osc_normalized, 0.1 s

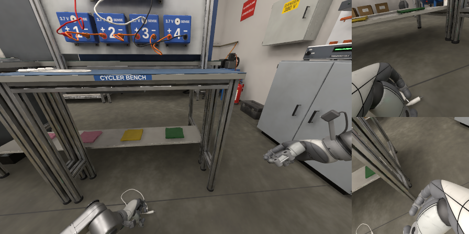R 415 -344 493, 5 81 -58, 77 -40 -50, 10, tips 17 32 122, 18 70 124, 7 47 80, -11 44 72. L 474 126 84, -1 -42 -91, -100 2 0, 12, tips 17 -31 122, 18 -71 124, 7 -47 80, -11 -43 71. Base. Camera 143 -8 804, 90 -7 -44, -8 -100 0

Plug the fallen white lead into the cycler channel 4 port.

[0.000, 0.000, 0.000, 0.000, 0.000, 0.000, 0.80, 0.000, 0.000, 0.000, 0.000, 0.000, 0.000, 0.000, 0.000, 0.000, 0.000, 0.000, 0.000, 0.079, -0.010, -0.084, -0.001, -0.004, 0.024, 0.77, 0.000, 0.000, 0.000, 0.000, 0.000, 0.000, 0.000, 0.000, 0.000, 0.000, 0.000, 0.000, 0.000, 0.000, 0.000]
